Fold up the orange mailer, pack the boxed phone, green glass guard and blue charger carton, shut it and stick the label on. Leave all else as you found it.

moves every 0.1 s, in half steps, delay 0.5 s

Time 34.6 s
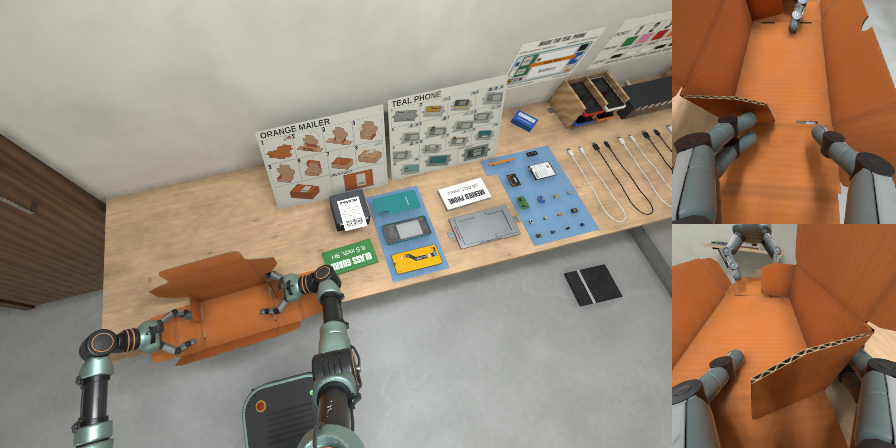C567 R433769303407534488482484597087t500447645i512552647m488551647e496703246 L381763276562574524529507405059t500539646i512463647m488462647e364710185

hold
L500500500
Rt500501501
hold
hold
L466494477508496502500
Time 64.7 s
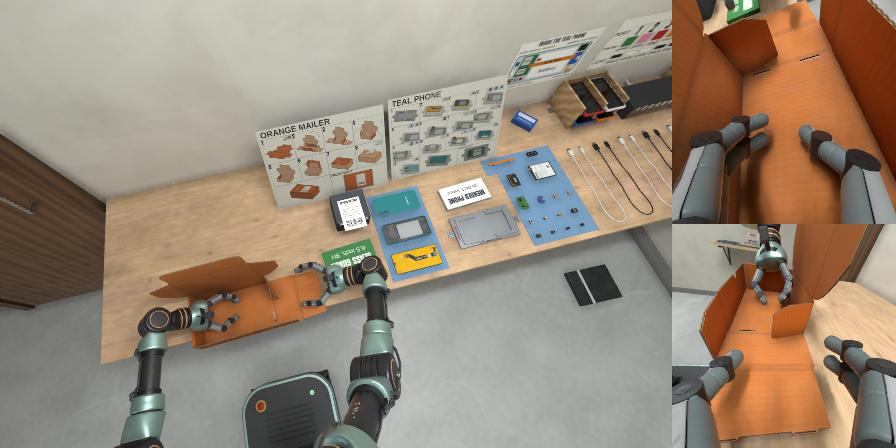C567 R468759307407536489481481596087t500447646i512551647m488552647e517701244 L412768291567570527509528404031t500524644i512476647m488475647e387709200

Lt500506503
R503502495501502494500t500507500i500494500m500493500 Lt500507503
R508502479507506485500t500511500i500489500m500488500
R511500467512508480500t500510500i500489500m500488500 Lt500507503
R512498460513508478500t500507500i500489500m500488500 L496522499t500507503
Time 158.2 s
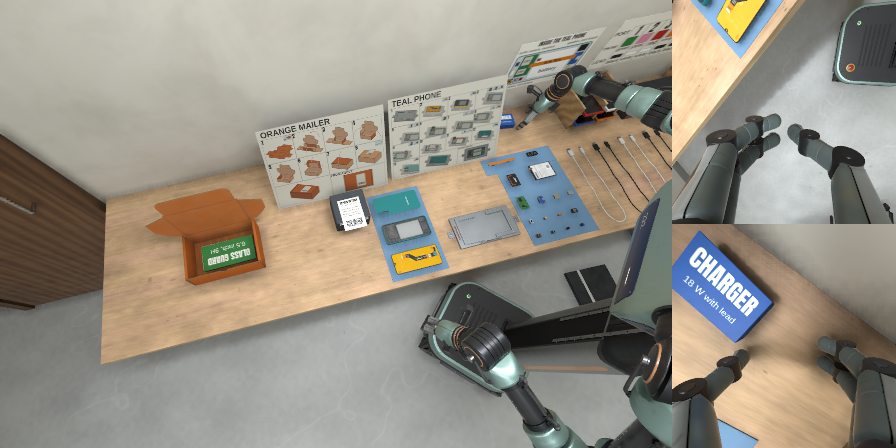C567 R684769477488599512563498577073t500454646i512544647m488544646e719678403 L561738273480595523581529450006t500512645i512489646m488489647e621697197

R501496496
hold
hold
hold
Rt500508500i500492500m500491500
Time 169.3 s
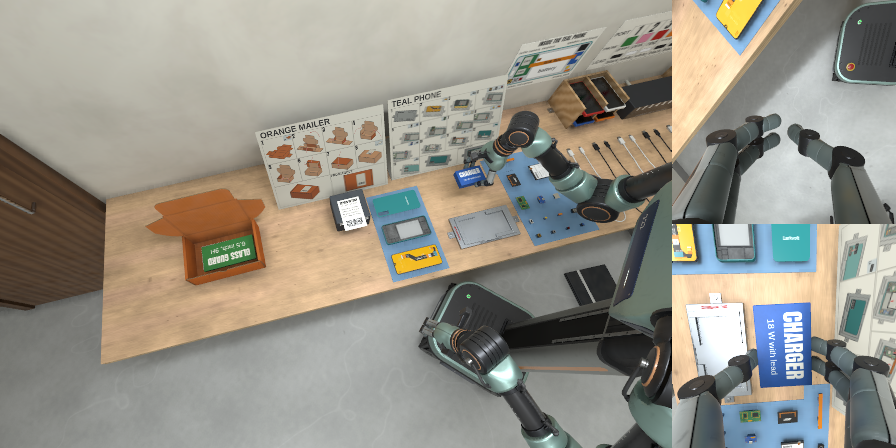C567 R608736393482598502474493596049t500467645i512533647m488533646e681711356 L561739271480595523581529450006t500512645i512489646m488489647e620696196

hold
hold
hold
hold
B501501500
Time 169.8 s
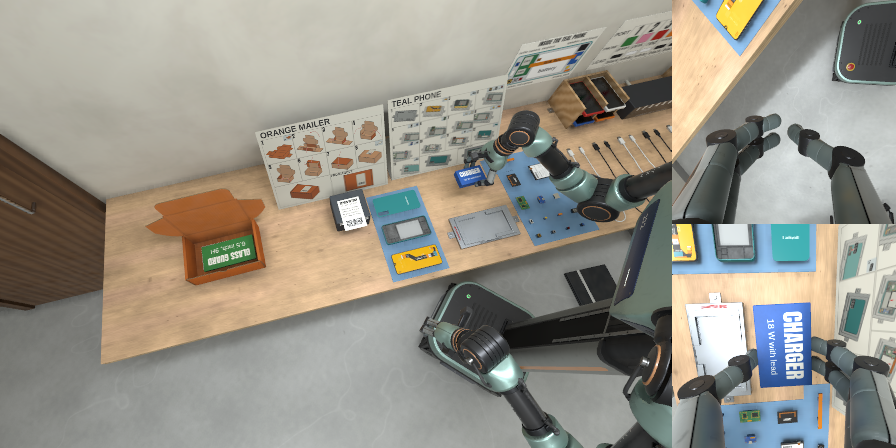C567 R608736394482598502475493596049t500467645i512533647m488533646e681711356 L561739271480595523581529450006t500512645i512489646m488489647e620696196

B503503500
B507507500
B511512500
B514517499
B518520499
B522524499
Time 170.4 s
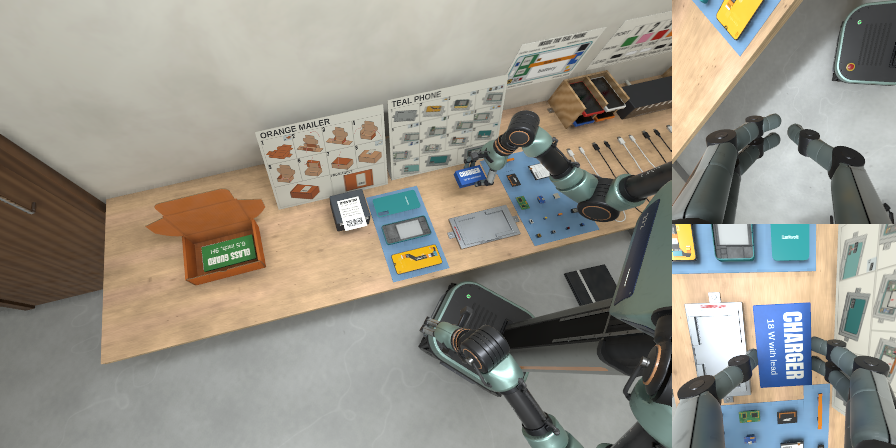C567 R608736394482598502475493596049t500467645i512533647m488533646e681711356 L561739271480595523581529450006t500512645i512489646m488489647e619696196

B525528500
B528531499
B532535499
B534538499
B537541499
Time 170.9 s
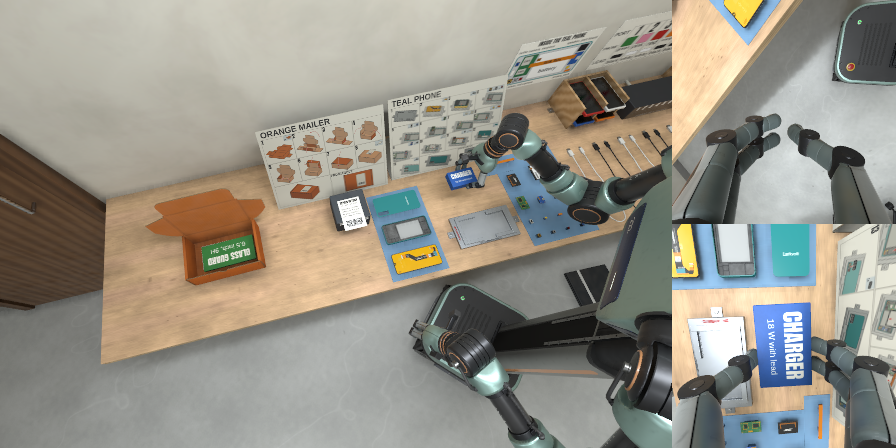C567 R597736391482598502475493597049t500467645i512533647m488533646e668711352 L550738269480595523581529450006t500512645i512489646m488489647e607696192

B539543499
B541545499
B543547499
B544549499
B546551498
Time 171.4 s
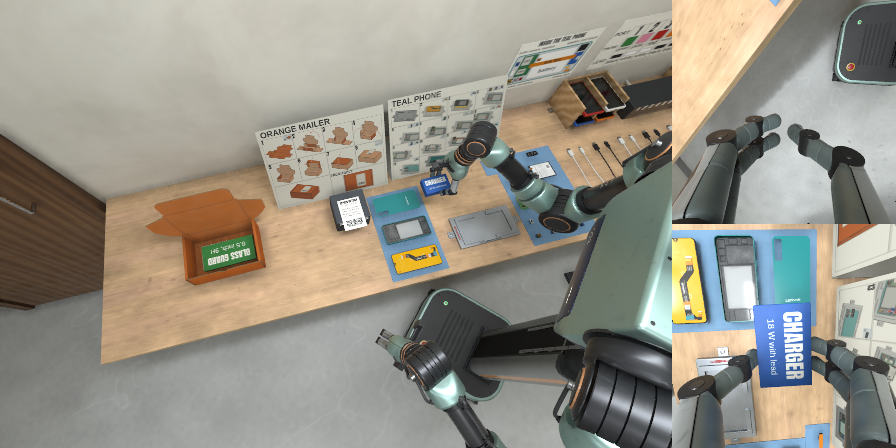C567 R573736384482598502475493597049t500467645i512533647m488533646e643711345 L525738262480595523581529449006t500512645i512489646m488489647e581696185

B548552498
B549554499
B548553499
B550555498
B548553498
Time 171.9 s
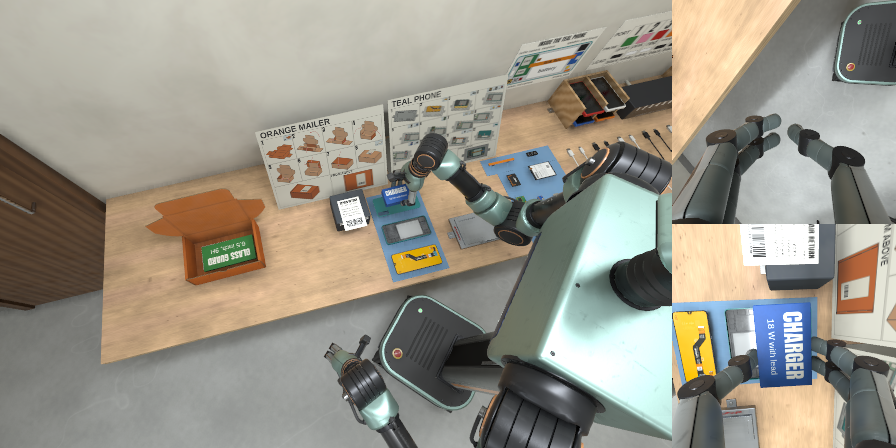C567 R540736375482598502475493597049t500467645i512533647m488533646e609711336 L491739253480595523581529449006t500512645i512489646m488489647e546696176

B548553499
B547552499
B547552499
B546551498
B545549498
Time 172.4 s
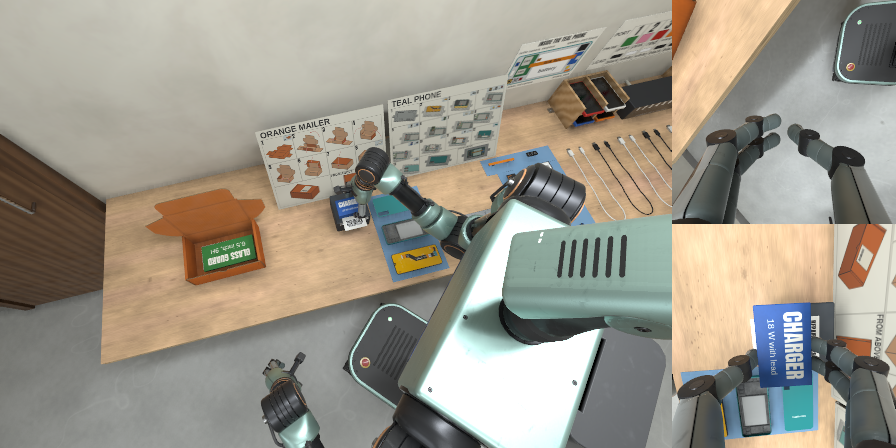C567 R501736365482598502476493597049t500467645i512533647m488533646e570711325 L452739244480595523581529448006t500512645i512489646m488489647e506696166

B542547499
B541545499
B537541499
B535538499
B532535499
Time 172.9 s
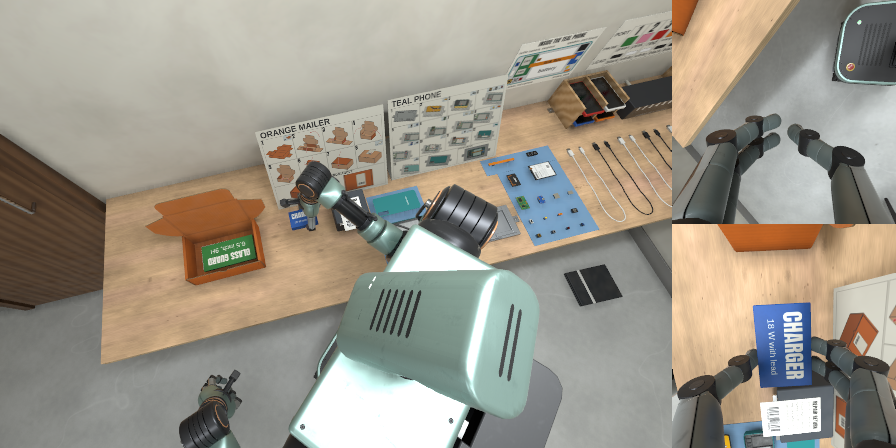C567 R465736356482598502477493597049t500467645i512533647m488533646e534711315 L415739234480595523580529448006t500512645i512489646m488489647e469695157

B530533499
B526529499
B523526499
B520522500
R504498501 B516518500
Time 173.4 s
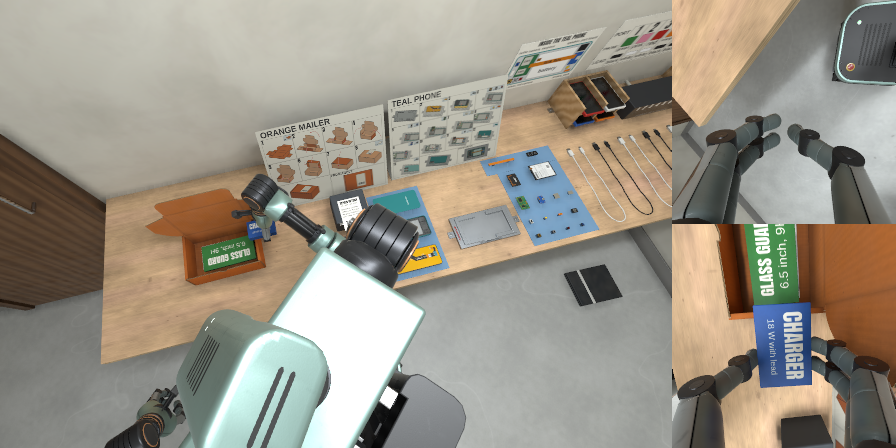C567 R434736348482598502477493597049t500467645i512533647m488533646e505711308 L384739227481595523580529448006t500512645i512489646m488489647e439695149

B512514500
B508509499
B505505500
hold
hold
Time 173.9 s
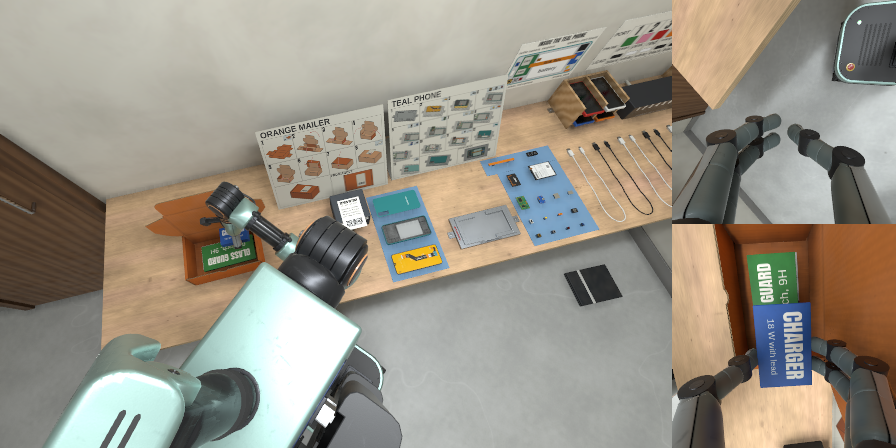C567 R415736343482598502477493597049t500467645i512533647m488533646e487711303 L365739222481595523580529448006t500512645i512489646m488489647e421695145

hold
hold
hold
R487530485494498499500
R474560475490494498500
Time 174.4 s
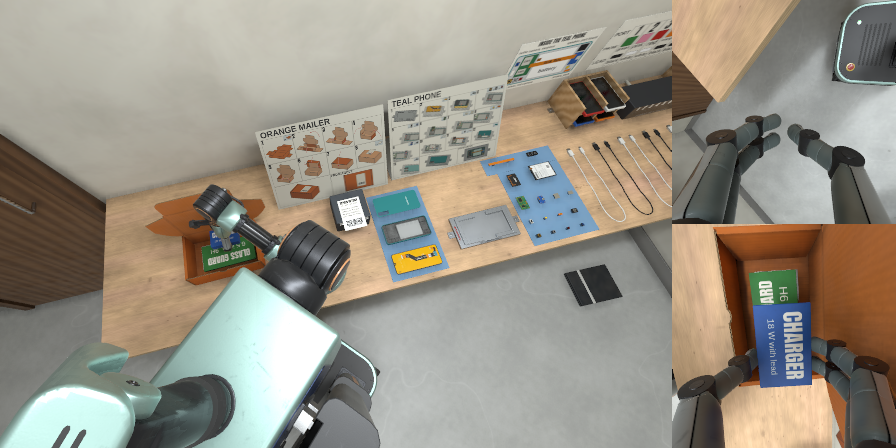C567 R411736342482598502477493597049t500467645i512533647m488533646e483711302 L360739221481595523580529448006t500512645i512489646m488489647e418695144

R483574484
R498572502
R507566505
R507558504
R504540501
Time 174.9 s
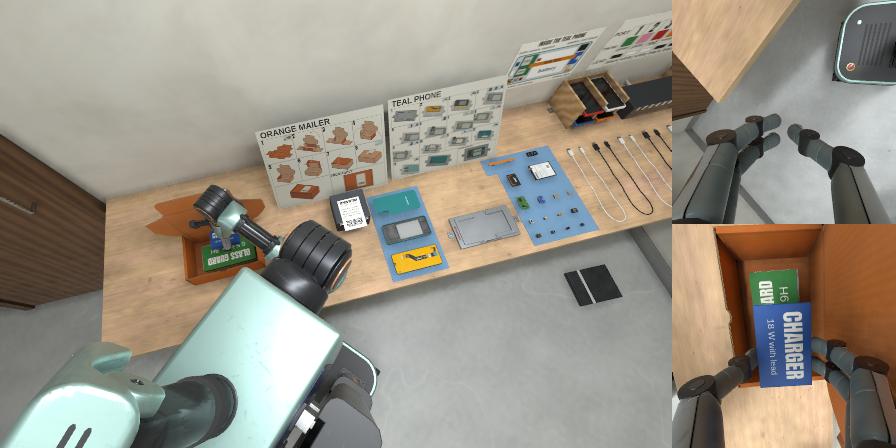C567 R409741340483598499476497597049t500467645i512533647m488533646e481711299 L360739221481595523580529448006t500512645i512489646m488489647e418696144

R502522500
hold
R502500500
hold
hold
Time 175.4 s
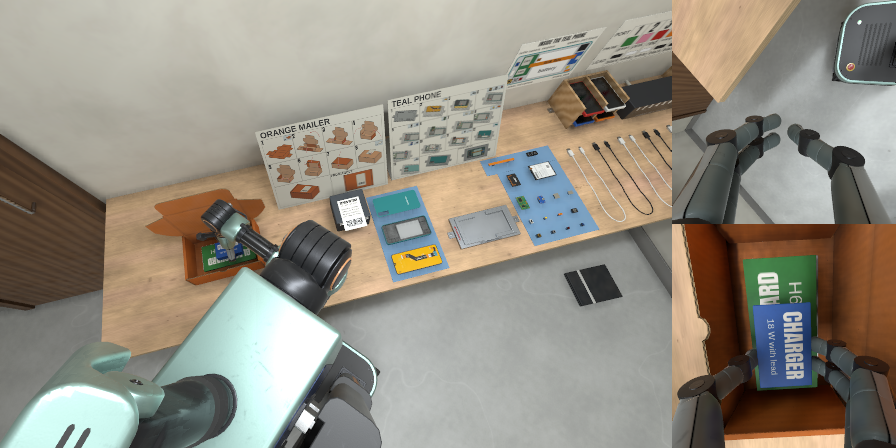C567 R408759340483599497475498597049t500467645i512533647m488533646e484711298 L361739221481595523580529448006t500512645i512489646m488489647e418695144

hold
hold
Rt500511498i500490498m500490498 L482478529517504487500t500508500i500491500m500491500
Rt500499500i500499500m500499500 L462458558534506474500t500510500i500490500m500490500
Rt500499500i500502500m500502500 L450450566539506469500
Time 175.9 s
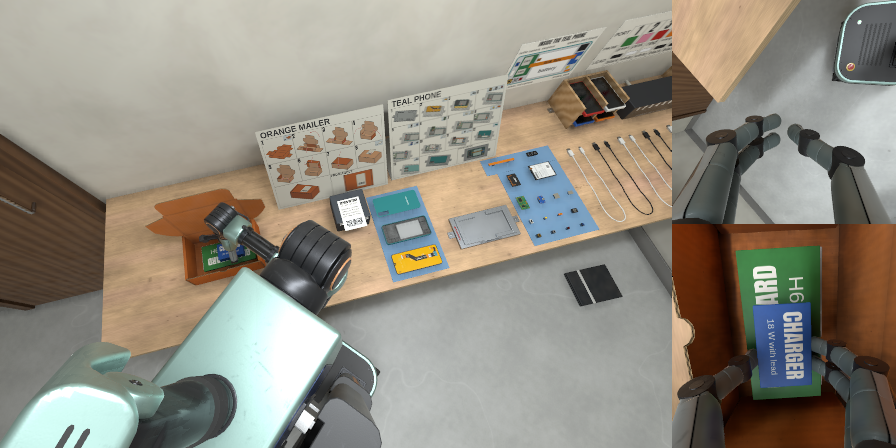C567 R408761340483598498475498597049t500467645i512533647m488533646e484711298 L360739221481595523580529448006t500512645i512489646m488489647e418696144

R498496500t500498500i500503500m500503500 L450450568539508467500
R502484500t500498500i500504500m500504500 L452448570541508467500
R504468499t500492500i500508500m500508500 L455446573543508468500
R503448496t500489500i500510500m500509500 L458448569541506469500
R501430494 L456450569539506469500
R498418491i500504500m500504500 L453450570541508469500
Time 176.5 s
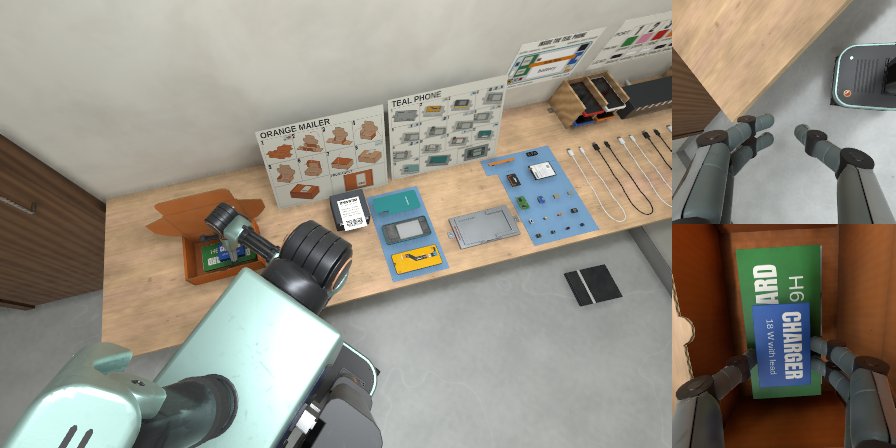C567 R408761340483598498475498597053t500465645i512535647m488535646e484711298 L353731234499589545583525450025t500522645i512480646m488480647e398692146

R500418490498498502500 L455452571540508471500
R522432492491492513500 L456454569538506471500
R544442494485484526500 L460454568536506471500
R554454494484480527500 L482472541522504484500
R552460494485480526500 L501488515507500495500
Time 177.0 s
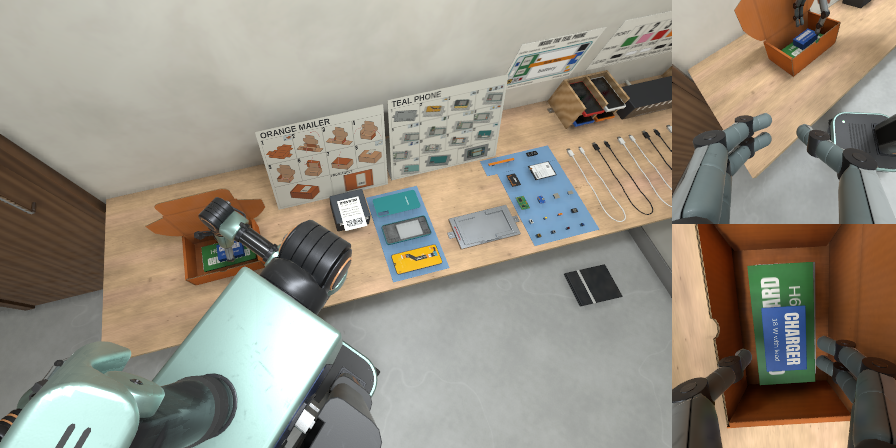C567 R408748339482598498475497597073t500454645i512545647m488544646e481711298 L340716254528562573586517452026t500522645i512479646m488479647e384697167

R538468491486486520500
R518482493492494511500
hold
hold
hold
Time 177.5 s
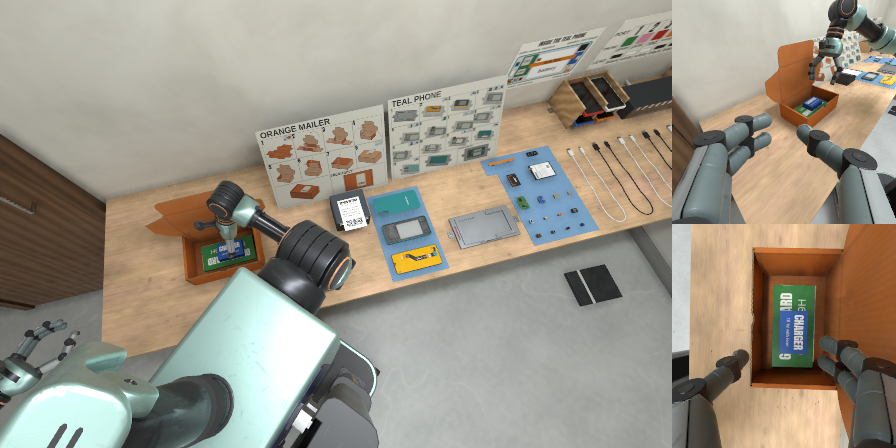C567 R415732337467593487463501593075t500453645i512546647m488545646e505706317 L331706270544530585587511451026t500522645i512479646m488479647e376696184

R502500498
hold
hold
L504498499
hold
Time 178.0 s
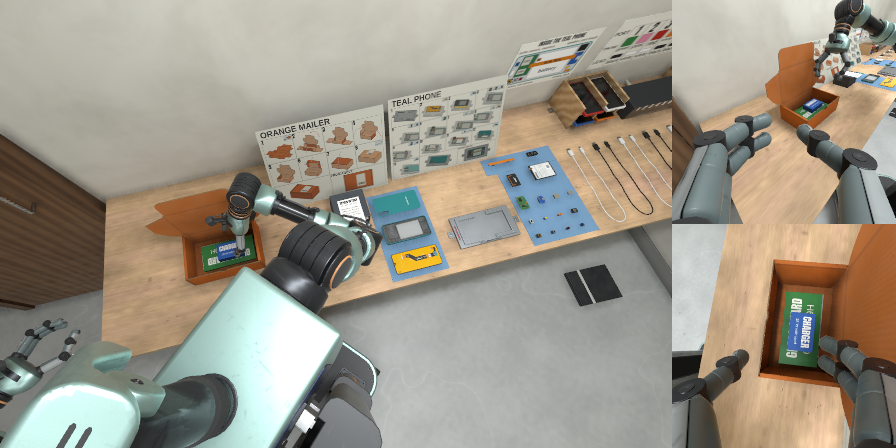C567 R418729336462590481459502591075t500453645i512546647m488545646e512702323 L331706269543530585587511452026t500522645i512479646m488479647e377696184

hold
hold
hold
B501502494
B502507483
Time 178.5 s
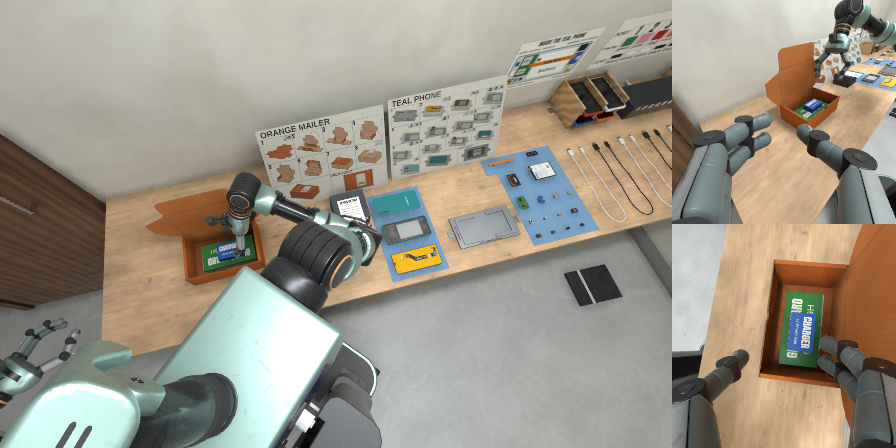C567 R418729336461590480459502591075t500453645i512546647m488545646e512702322 L331705269543530585587511452026t500522645i512479646m488479647e377696184

B503512471
B504516461
B506520450
B508524441
B509527433
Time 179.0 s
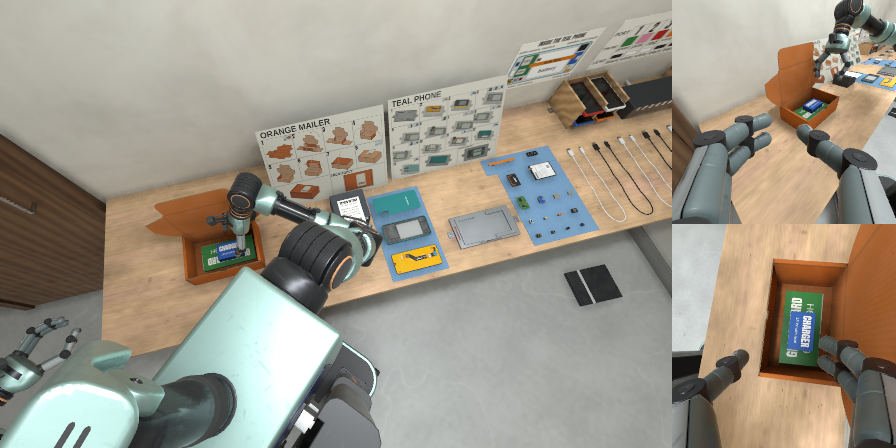C567 R420729337461590481461502592075t500453645i512546647m488545646e513702321 L332705272545530584586511450026t500522645i512479646m488479647e375696185

B509528430
B510529425
B510529426
B510530425
B509529427
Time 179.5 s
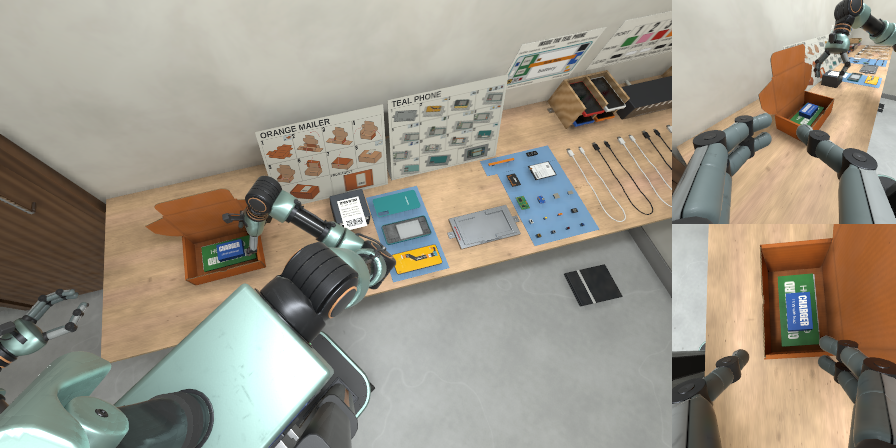C567 R432729337458590489480502598075t500453645i512546647m488545646e520702304 L332706292561530573574511434026t500522645i512479646m488479647e358696198

R502498498 B509528430
L500498498 B508525437
B507521446
B506518453
B504514465
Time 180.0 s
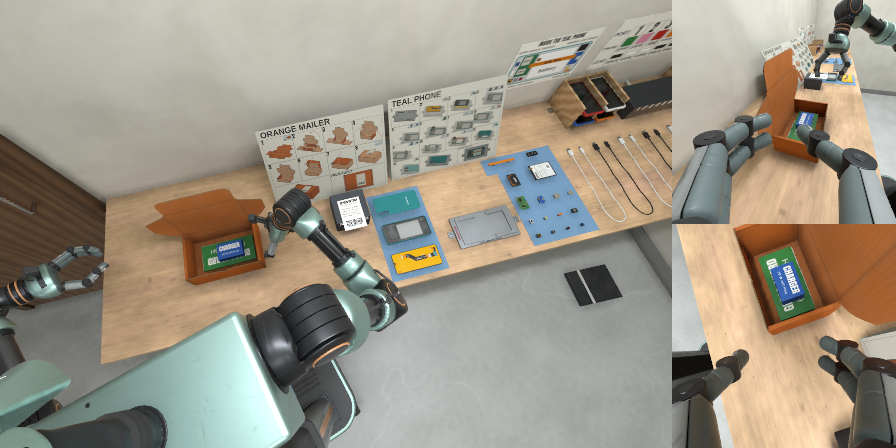C567 R447729335457590501506502600075t500453645i512546647m488545646e524702283 L339706317578530555555511417026t500522645i512479646m488479647e342696217

B503510476
B501504488
hold
hold
hold
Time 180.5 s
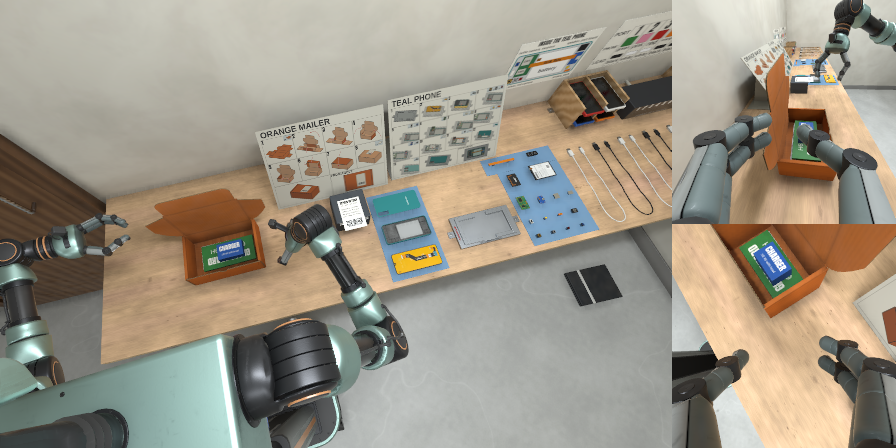C567 R460729330458590510529502596075t500453645i512546647m488545646e522702259 L350706337588530536535511407026t500522645i512479646m488479647e330696242

hold
hold
R483482523505490517500t500505500i500495500m500495500 L515494517
R468464547507478536500t500512500i500488500m500488500 L531488537498500500500
R468460557508474542500t500512500m500488500 L538486546
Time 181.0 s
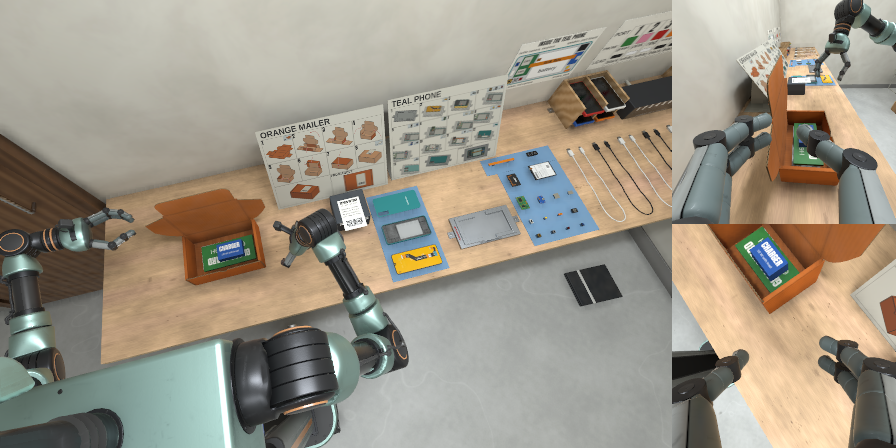C567 R462729330458590511531502595075t500453645i512546647m488545646e522702257 L352705338589530535533511406026t500522645i512479646m488479647e329696244

R468460559508476542500t500512500i500488500m500488500 L537490542
R464458556510476543500t500512500i500488500m500488500 L522492523
R461458553510476543500t500512500i500488500m500488500 L505494503500498500500
R461458553510476543500t500504499i500497499m500497499
R461458553510476543500t500511497i500491498m500492498 L497498495
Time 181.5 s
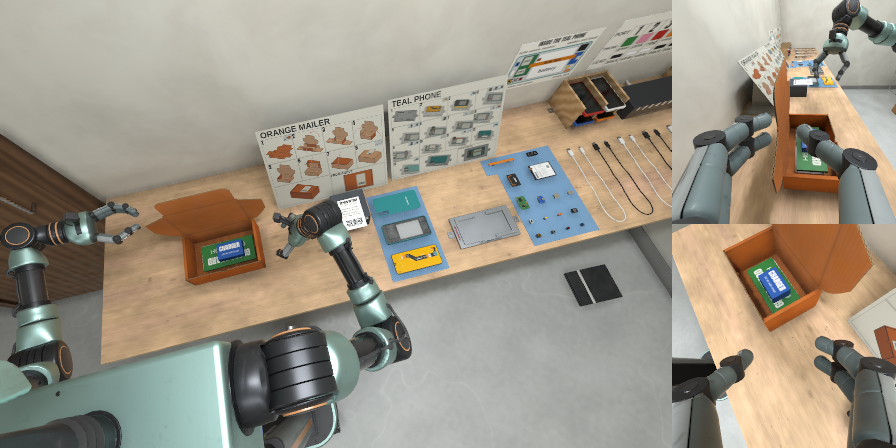C567 R455723338439579508517503599057t500463645i512537647m488536647e525699265 L357704345589530534533510406026t500522645i512479646m488479647e334696251

R456460557508478540500t500502500i500498500m500498500
R446462559507480536500t500509498i500492499m500492499
R431468548506486524500t500498502i500500501m500500501
R420474533504494511500t500504499i500496499m500497499 L502498498
R432486513t500496502i500502501m500502501 L515502499
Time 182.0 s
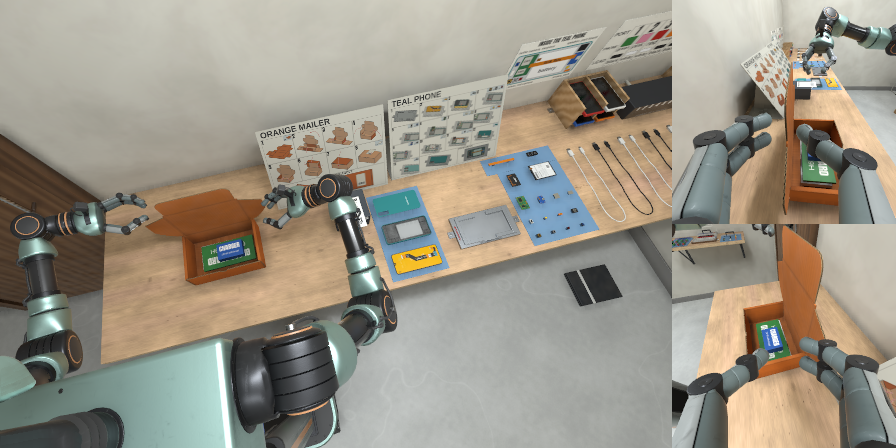C567 R445711354412548495493497600030t500476644i512524646m488524646e514699281 L360703348589531535533510406026t500522645i512479646m488479647e336696254

R452498497t500497501 L528504502
R467504489 L538504505
R467506489i500501500 L541504510
R467508489 L538506512
R467506491 L533504509
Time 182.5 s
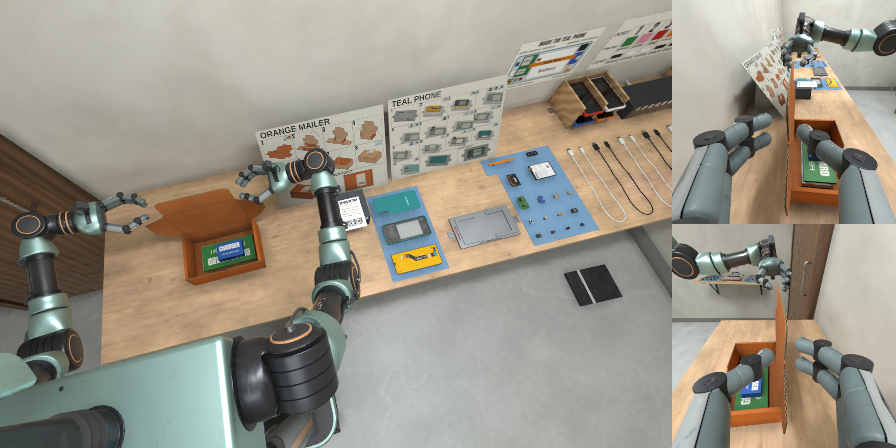C567 R426703366406530487483490598020t500481644i512519646m488519646e494696295 L361704349589530535533510406026t500522645i512479646m488479647e337696254

R479502494 L520502504
R493498495
hold
hold
hold
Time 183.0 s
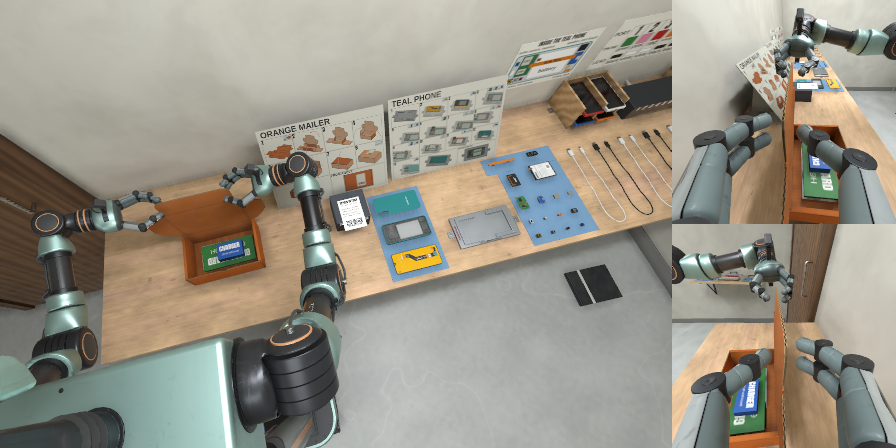C567 R417706363406531487484490598026t500478646i512521647m488521646e487698293 L371706352589530535533510406026t500522645i512479646m488479647e344698256

hold
hold
R502498498 L500498500
hold
L500498498
hold
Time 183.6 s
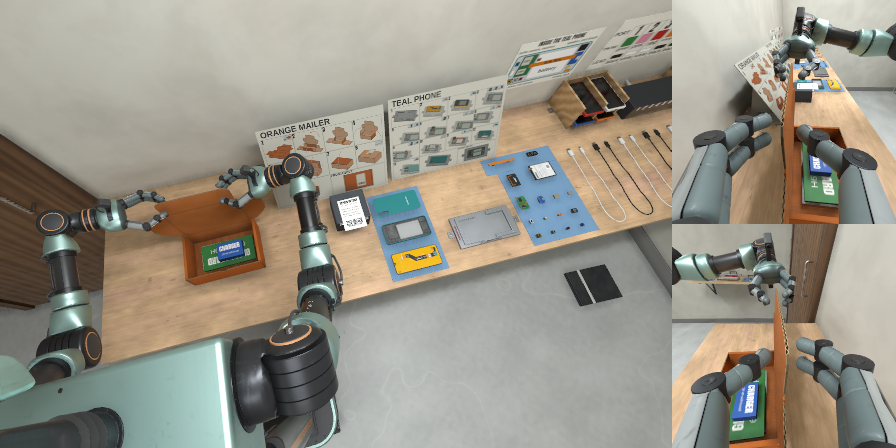C567 R416706363406531487484490598026t500478646i512521647m488521646e487698293 L372706352589530535533510406026t500522645i512479646m488479647e344698256

hold
Rt500505500i500495500m500495500 Lt500495500i500505500m500505500
hold
Rt500505500i500495500m500495500 Lt500495500i500505500m500505500
Rt500505500i500495500m500495500 Lt500495500i500505500m500506500
Rt500505500i500495500m500495500 Lt500495500i500505500m500505500
Rt500505500i500495500m500495500 Lt500495500i500505500m500506500
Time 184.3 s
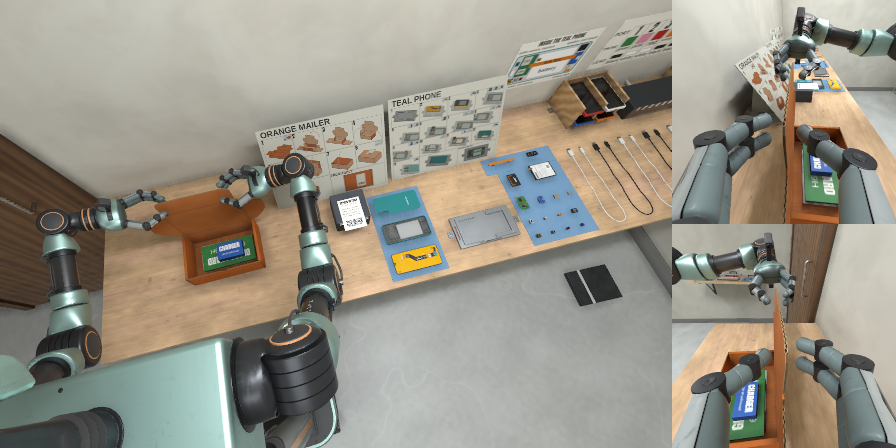C567 R416706363406531487484490598024t500479646i512520647m488520647e487698293 L372706352589530535533510406024t500521645i512480647m488480647e344698256

Rt500505500i500495500m500495500 Lt500495500i500505500m500506500
Rt500505500i500495500m500495500 Lt500495500i500505500m500506500
Rt500505500i500495500m500495500 Lt500495500i500505500m500506500
Rt500505500i500499500m500495500 Lt500500499i500505500
Rt500507496i500493497m500494497 Lt500495497i500503498m500503498
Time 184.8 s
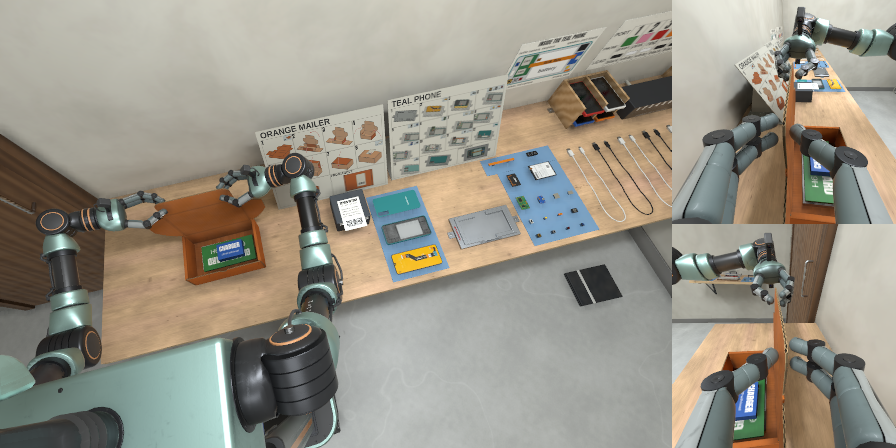C567 R416706363406531487484490598008t500487646i512512647m488512647e487698293 L372706352589530535533510406008t500513645i512488647m488488647e344698256

Rt500515492i500487494m500489494 Lt500487493i500509495m500509495
Rt500521487i500482491m500484491 Lt500479489i500514492m500514492
Rt500520488m500485492 Lt500478488i500515492m500515492
Rt500520488i500482491m500484492 Lt500479489
R504498493512496502500 L502498492509504504500
R505498487532490504500t500520489 L503498486528510512500
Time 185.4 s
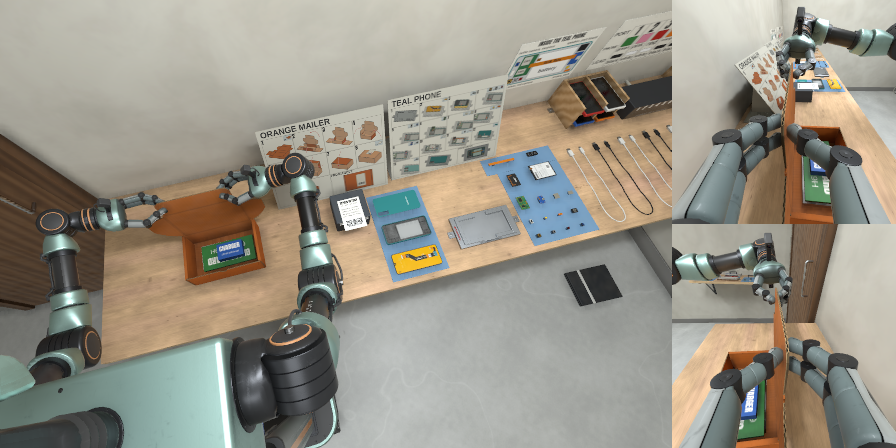C567 R416706363406531487484490598000t500492646i512509647m488507647e487698293 L372706352589530535533510406000t500510645i512493647m488494647e344698256

R506500481542486506500 L504500480540514516500
R506502479542486506500 L504502480540514516500
R506504479542486506500 L504504480538514516500
R506508481538488503500 L504508480536512515500
R506512481538488503500 L504512480536512515500i500518492m500513493
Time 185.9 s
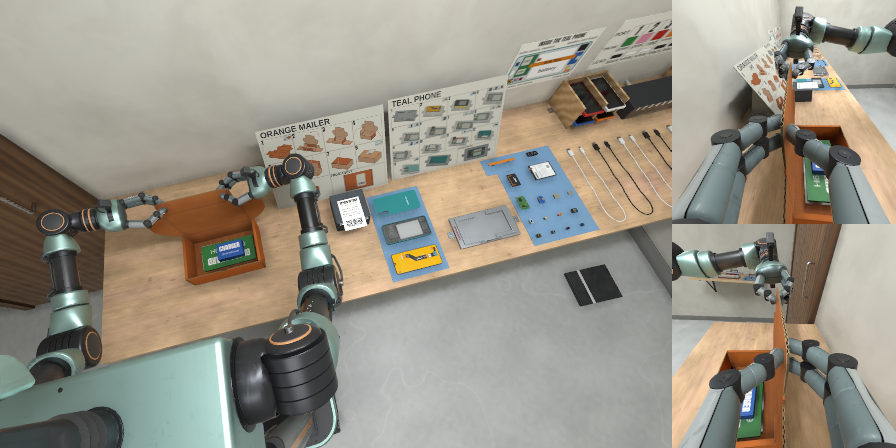C567 R416706362406531487480479596000t500493645i512509647m488506646e487699292 L372706351589531535529520407000t500508645i512493646m488495646e345699255

R506516481542486504500 L504516480540514516500
R505520483548484505500 L503520482543516519500
R505522485552482506500 L501522484549518520500
R504522489554482507500 L501524486551518522500
R504524489556482507500 L500526488551518522500
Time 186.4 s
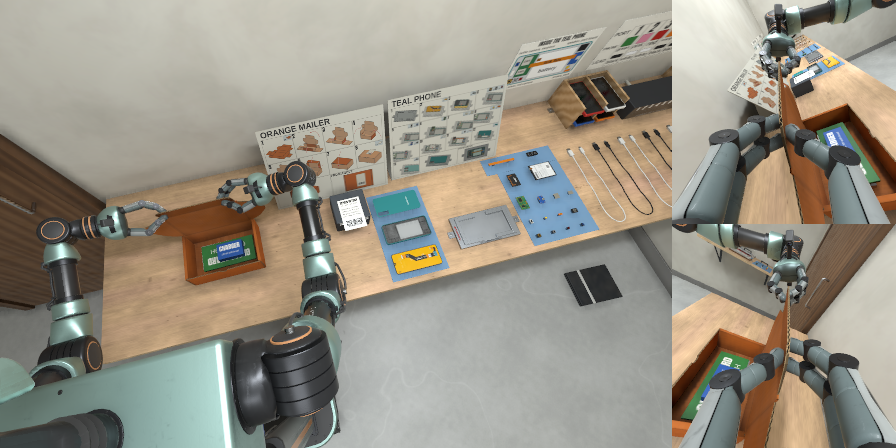C567 R418707357406531488472444578000t500493645i512510647m488505646e489702287 L374707346589530535513556418000t500508645i512491646m488496646e345701250

R504524491558480507500 L500526490553520523500
R502524492556480507500 L500526490551518522500
R501524494556482507500t500521488m500486494 L499528494551518522500
R501524496556482507500 L499528496553520523500
R500524500556482507500 L498526498551520522500
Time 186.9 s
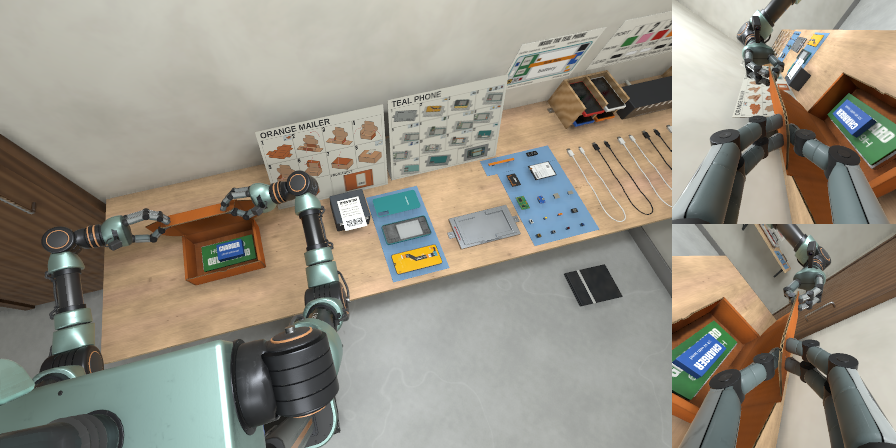C567 R419712353405530488467413537000t500493645i512508646m488506646e491704283 L375712342589530535489587452000t500508645i512492646m488494646e345703246

R500524502556480507500 L498528502551520522500
R499520504552482506500 L497526504549518520500
R499518506548482505500 L497522505545516519500
R497514505542486504500t500522487i500484493m500487495 L497520505535514517500
R497512505536488503500 L497516505531512516500
